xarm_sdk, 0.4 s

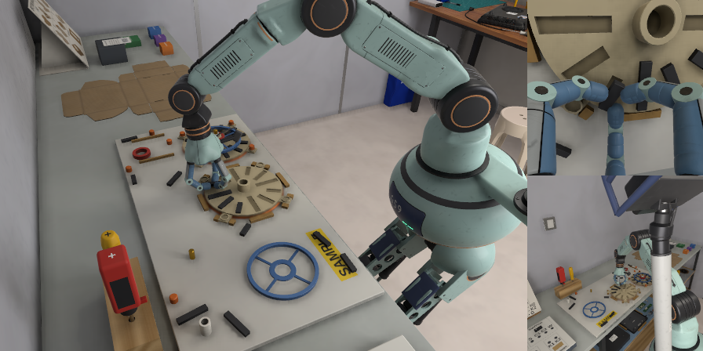R 503 -167 28, -13 13 -98, 43 90 6, 15, tips 0 -17 132, 12 8 131, -13 8 131. Base. Camera 644 650 678, -25 -76 -60, -95 32 0
arm.set_servo_cartesian([503.2, -167.3, 28.1, 176.6, -9.8, 155.0])
arm.set_gripper_position(89)
arm.move_thumb(0.0, -16.9, 132.1)
arm.move_index(12.2, 7.9, 131.4)
arm.move_middle(-12.5, 8.0, 131.2)
base.move(0.0, 0.0, 0.0)

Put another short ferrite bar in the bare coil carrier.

arm.set_servo_cartesian([504.3, -169.3, 24.9, 176.6, -9.8, 155.0])
arm.set_gripper_position(74)
arm.move_thumb(0.0, -15.7, 131.8)
arm.move_index(12.2, 6.8, 131.5)
arm.move_middle(-12.5, 7.0, 131.2)
base.move(-0.1, 0.0, 0.0)
